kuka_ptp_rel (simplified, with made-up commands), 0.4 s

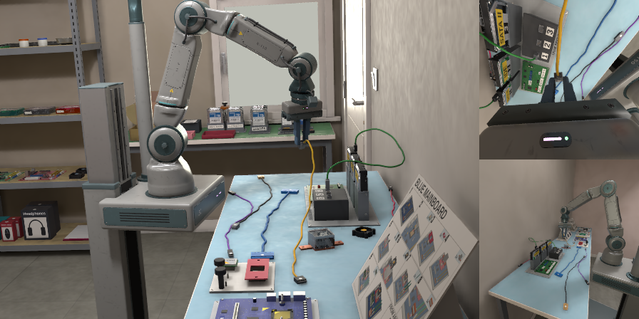R joints -13 11 -13 111 13 63 51, 467 48 233, -7 16 -98, -84 -55 -3, 15. Torso joints 540. Base. Camera 754 -1696 571, -26 94 -22, 97 25 -5

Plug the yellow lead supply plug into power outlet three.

PTP_REL {A1 -2.30, A2 -3.70, A3 0.20, A4 -5.11, A5 -17.58, A6 -4.15, A7 -6.58}
GRIP(0.0)
